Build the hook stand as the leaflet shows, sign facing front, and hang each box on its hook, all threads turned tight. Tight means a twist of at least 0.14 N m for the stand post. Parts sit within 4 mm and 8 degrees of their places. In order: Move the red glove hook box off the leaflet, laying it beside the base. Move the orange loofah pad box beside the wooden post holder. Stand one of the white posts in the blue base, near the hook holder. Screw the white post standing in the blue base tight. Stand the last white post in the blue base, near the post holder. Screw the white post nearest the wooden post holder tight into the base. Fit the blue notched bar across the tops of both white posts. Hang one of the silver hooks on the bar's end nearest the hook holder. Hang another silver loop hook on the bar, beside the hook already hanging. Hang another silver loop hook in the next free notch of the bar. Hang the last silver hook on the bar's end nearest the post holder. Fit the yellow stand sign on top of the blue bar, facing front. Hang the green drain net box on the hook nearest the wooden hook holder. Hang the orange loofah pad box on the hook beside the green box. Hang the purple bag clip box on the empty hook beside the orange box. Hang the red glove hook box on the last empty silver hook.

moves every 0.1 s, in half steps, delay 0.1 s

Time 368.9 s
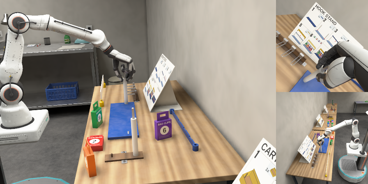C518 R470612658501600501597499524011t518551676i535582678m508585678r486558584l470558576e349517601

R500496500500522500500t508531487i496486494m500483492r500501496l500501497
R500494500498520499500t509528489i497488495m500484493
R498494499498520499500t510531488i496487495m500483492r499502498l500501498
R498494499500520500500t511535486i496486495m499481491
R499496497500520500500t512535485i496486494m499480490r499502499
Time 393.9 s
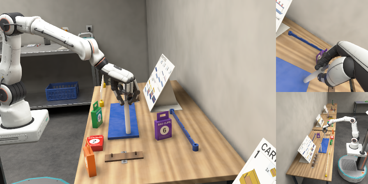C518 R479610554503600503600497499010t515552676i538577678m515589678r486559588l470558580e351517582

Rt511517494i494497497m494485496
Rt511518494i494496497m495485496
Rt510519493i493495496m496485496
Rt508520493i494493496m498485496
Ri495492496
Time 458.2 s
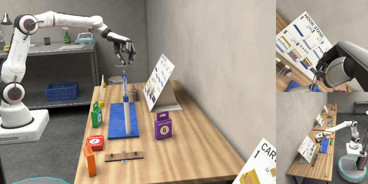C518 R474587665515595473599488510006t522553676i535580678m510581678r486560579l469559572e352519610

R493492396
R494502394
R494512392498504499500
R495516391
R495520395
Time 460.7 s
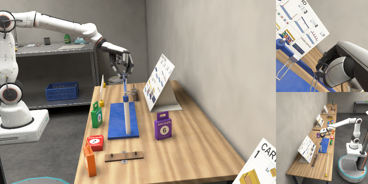C518 R473597618514595472599487509006t522553676i535580678m510581678r485561580l469559572e336514594

R500510500
R500510500
R503510499
R501508498
R501508498
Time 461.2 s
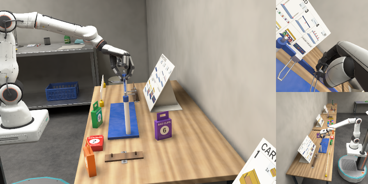C518 R474600618515595472599487509006t522553676i535580678m510581678r485561580l469559572e337515594

R498508499
R498512499
R498514499
R499516497
R499514497
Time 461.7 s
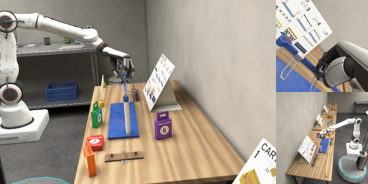C518 R474603618515595472599487509006t522553676i535580678m510581678r485561580l469559572e338515595

R496512499
hold
R498500499
hold
hold
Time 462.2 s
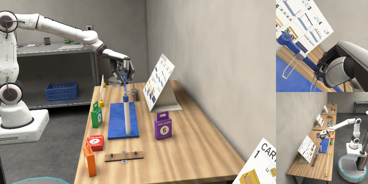C518 R474605618515595472599487509006t522553676i535580678m510581678r485561580l469559572e339515595

Rt504526490i496485495m498486494
Rt501509497i499495498m499495498
Rt500499500i500501500m500501500
Rt500499500
Rt500499500i500502500m501502500
Rt500498500i500502500m500502500
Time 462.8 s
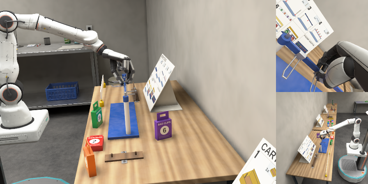C518 R474605618515595472599487509011t522551676i535582678m510583678r485561580l469559572e339515595

Rt500495500i500507500m500506500r500499502l500499502
Rt500491500i499509499m499507499r500498506l501497504
Rt500494501i499506500r500498505l501498507
Rm499502500r500498510l501499505
R498494499l501500503
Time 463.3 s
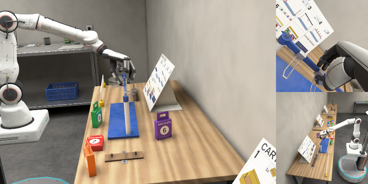C518 R474605618515595472599487509027t522543677i534590678m509590677r485558586l469556579e339515595

R501476504r500499507l501500502
R506458515l500500502
R519456542496500499500l500500502
R533464572494500500500l500500502
R539472591494502500500l501500502
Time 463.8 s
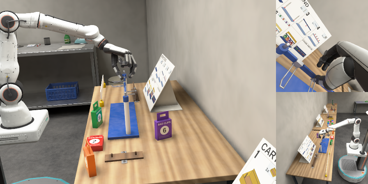C518 R478597627515594470599487509026t522543677i534590678m509590678r486557593l469556582e343516597

R542476601492500499500l501500502
R539484602490500499500
R539494604491500497500l501499502
R531510601492500497500
R523526601492500497500
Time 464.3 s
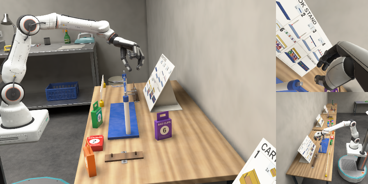C518 R488594654515591462599487509026t522543677i534590678m509590678r486557594l470555584e361523613

R515542600491498497500
R505554592491498497500
R497564590491500497500
R491568588492500497500
R486568584492500497500
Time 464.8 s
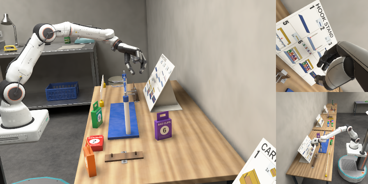C518 R489609680516587454599487510026t522543677i534590678m509590678r486557594l470555585e371537631

R481568582492498499500
R479568581494498500500
R480566578494500498500
R482554559
R486542542498500499500
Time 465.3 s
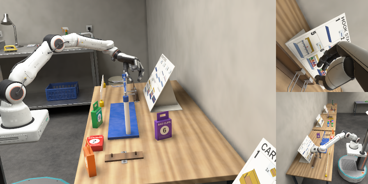C518 R484627701517584448599487510026t522543677i534590678m509590678r486557594l470555585e376553647

R491530520
R496522505
R499510496
hold
hold
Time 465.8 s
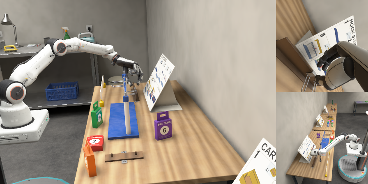C518 R483633703517583447599487511026t522543677i534590678m509590678r486557594l470555585e376557650

hold
hold
hold
R499496497
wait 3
R497518497500498500500
R495538496
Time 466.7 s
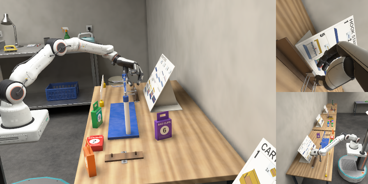C518 R483633703517584448599487511026t522543677i534590678m509590678r486557594l470555585e376557650

R495542496
R498528499
R499514497
hold
R499496497
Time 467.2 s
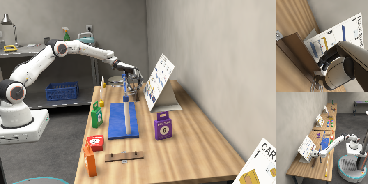C518 R483641703517583448598487511026t522543677i534590678m509590678r486557594l470555585e377559651

hold
Rt500504500i500496500m500497500
Rt500506500i500494500m500495500
Rt500506500i500494500m500495500
Rt500506500i500493500m500495500
Rt500505500i500494500m500495500
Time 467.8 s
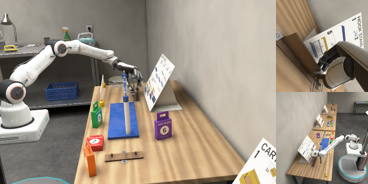C518 R483641703517583448598487511015t522549677i534584678m509585678r486557594l470555585e377558651

Rt499505500i500493500m500495500
Rt500502499i499497499m500499499
Rt501515494i498492496m499493496r500500498l500501498
Rt503529488i496486493m499487493r500500496l501500496
Rt504538483i496480492m499482491r500500496l501501496
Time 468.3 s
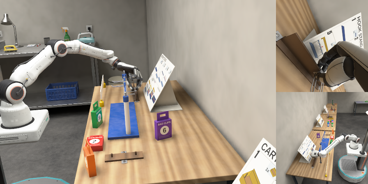C518 R483641703517583448598487511008t522552676i534581678m509583678r486557593l470556584e377558651

R498494499t504536484r500500496l501501496
R499480497r500500496l501501496
R499466497r500501496
R499460496r500501496l500501497
R502460488r500501496l500501497
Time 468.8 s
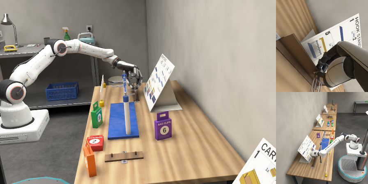C518 R483637703518584448598487512006t521554676i534580678m510582677r486557586l470557578e376557650

R515454463
R528450438t505535485r500501496l500501497
R536444417
R536440411501500503500
R535438408r499502498l500501499
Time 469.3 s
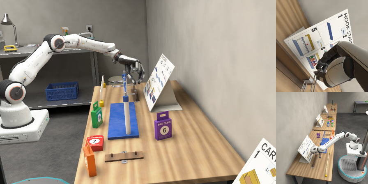C518 R489624689517584448598487512006t522553676i534580678m510582677r486558581l469559573e376546639

R532440412499500504500
R529436408499502504500
R524434409
R514432408
R504432408499500502500
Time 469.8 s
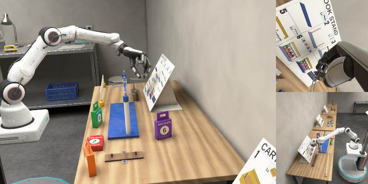C518 R498608665514584448599490511006t522553676i534580678m510582677r485560580l469560573e375536626

R490432406
R477438406
R463450405500502500500
R455464402
R454478400498504499500
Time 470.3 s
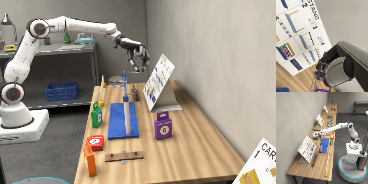C518 R493593640514584448599490511006t522553676i534580678m510582677r485560580l469560573e361523610

R454488398
R455498396498504499500
R456502394
R457506397500502500500
R459508397500502500500
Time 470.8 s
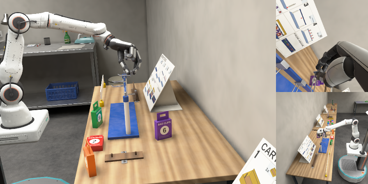C518 R483591615514584447599489509006t522553676i534580678m510582677r485560580l469560573e348517600

R465510416
R474512434498502499500
R486514461
R492516485
R497512497
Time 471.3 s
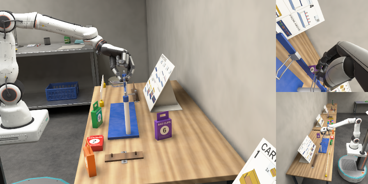C518 R475595594514584448599488508006t522553676i534580678m510582677r485560580l469560573e337515594

hold
hold
hold
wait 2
R499498502
hold
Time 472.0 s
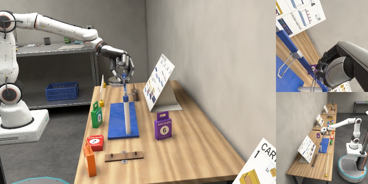C518 R475596594514584447599489508006t522553676i534580678m510582677r485560580l469560573e337515594

R498498499
hold
hold
R500504500501500498500
R500508500501500496500
R500512500
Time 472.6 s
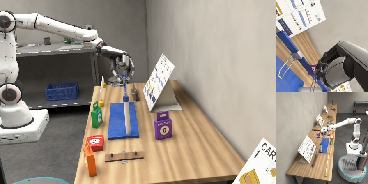C518 R475597595515584447599488508006t522553676i534580678m510582677r485560580l469560573e337515594

R499512497
R501512498t506535485i495480492r500502499
R503508499
R502508501
R500508500
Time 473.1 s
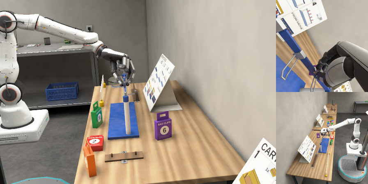C518 R476600595515584447599487508006t522553676i533580678m510582677r486561579l469560572e339515594

R498510499
R499510497
R499514497
R496516499
R496516499
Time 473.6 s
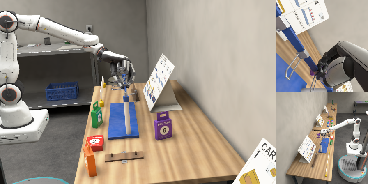C518 R476604595515584447599487508006t522553676i533580678m510582677r486561579l469560572e340515594

R498512499
R498506499
hold
hold
hold
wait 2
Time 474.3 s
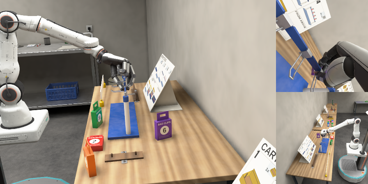C518 R476606595515584447599487508006t522553676i533580678m510582677r486561579l469560572e340515595

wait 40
Rt505526490i497485494m498487494
Rt502509497i499495498m499496498
Rt500499500i500501500m500501500
Rt500499500i500501500m501501500
Rt500498500i500502500m501501500
Rt500498500i500502500m500502500
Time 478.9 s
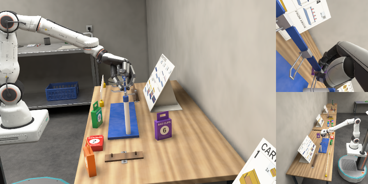C518 R476606595515584447599487508011t521551676i534582679m510584678r486561579l469560572e340515595

Rt500495500i500507500m500505500r500499502l500499502
Rt500492500i500508500m500509500l500500504
Rt500494500m500506500r500497508l500498505
Rt500496500i500502499m499502500r500498505l502497508
R500494500t500498501r500498509l501498505
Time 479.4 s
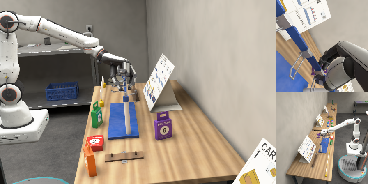C518 R476606595515584447599487508026t521544676i534590678m509592678r486558586l469557578e340515595

R501478504r500499507l501500504
R502460513m500499500r500499506l500500502
R509456543r500500503l501500502
R518464572r500500502
R524472591499500502500l501499501
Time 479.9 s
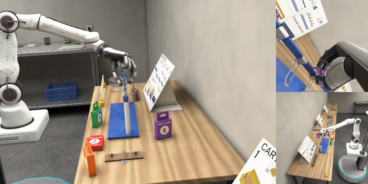C518 R478598604515584448599487508027t521542677i533590678m509590678r486557593l470557583e342515596

R526476598l500499501
R527482600501500503500l500499501
R533488602501500503500
R535498596
R537508595
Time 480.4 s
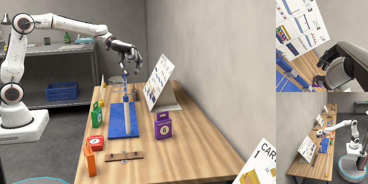C518 R486594631513584447599489508027t521542677i533590678m509590678r486557594l469555584e357520607

R534522592502500501500
R532534591
R525544587501498498500
R517552586
R503558585501498496500
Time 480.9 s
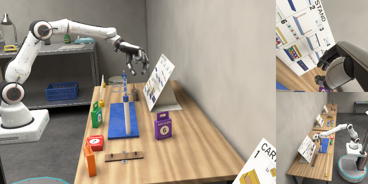C518 R494604657512584447599490507027t521542677i533590678m509590678r486557594l469555584e371532622

R493560582501496496500
R483562583501496496500
R475562580501498496500
R470562576501498496500
R469560572501498496500
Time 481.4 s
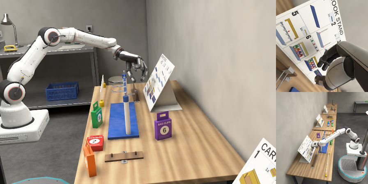C518 R489621679516584447599487509027t521542677i533590678m509590678r486557594l469555584e374541635

R473550556
R479538537
R489526515
R495522503
R499512497
